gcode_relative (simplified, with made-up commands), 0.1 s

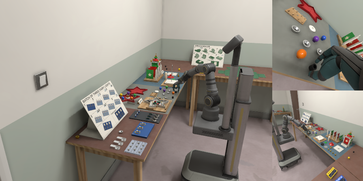R 413 -283 802, 0 0 -100, 94 -33 0, 17, tips 12 19 105, 13 60 105, 5 37 63. Base. Camera 28 1827 1640, 33 -87 -37, -93 -36 -1

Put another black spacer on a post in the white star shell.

G91 G1 X0.0 Y0.0 Z0.0 A0.0 B0.0 C0.0 S17.1
